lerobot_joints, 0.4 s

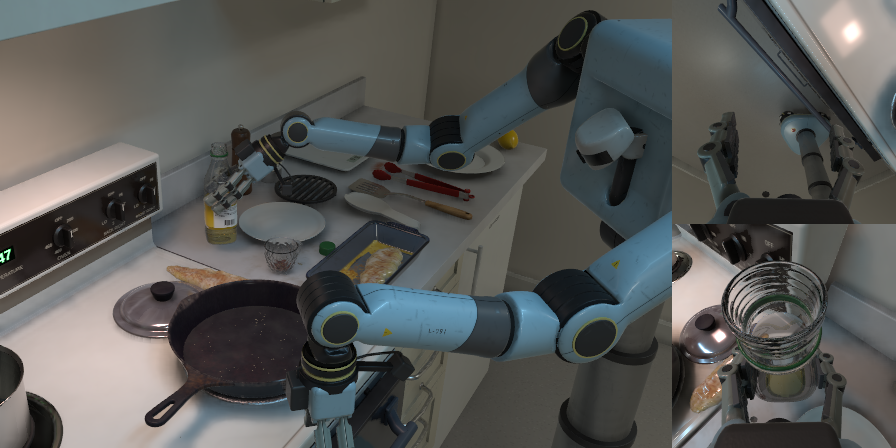R joints 28 31 67 39 -47 -16, 672 -502 137, 79 -1 -62, 0 -100 2, 62. L joints 49 0 56 0 -105 0, 615 241 130, 0 0 -100, 0 -100 0, 104. Torso joints 620. Camera 804 880 824, -25 -84 -47, -97 26 5
{"right_j1.pos": 27.9, "right_j2.pos": 31.4, "right_j3.pos": 67.1, "right_j4.pos": 39.3, "right_j5.pos": -47.0, "right_j6.pos": -16.1, "right_grip.pos": 59, "left_j1.pos": 49.4, "left_j2.pos": 0.0, "left_j3.pos": 55.5, "left_j4.pos": 0.0, "left_j5.pos": -104.7, "left_j6.pos": 0.0, "left_grip.pos": 100, "t1.pos": 620.4}

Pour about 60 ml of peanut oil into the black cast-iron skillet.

{"right_j1.pos": 25.7, "right_j2.pos": 28.9, "right_j3.pos": 77.1, "right_j4.pos": 27.8, "right_j5.pos": -49.8, "right_j6.pos": -14.7, "right_grip.pos": 55, "left_j1.pos": 49.4, "left_j2.pos": 0.0, "left_j3.pos": 55.5, "left_j4.pos": 0.0, "left_j5.pos": -104.7, "left_j6.pos": 0.0, "left_grip.pos": 100, "t1.pos": 620.4}
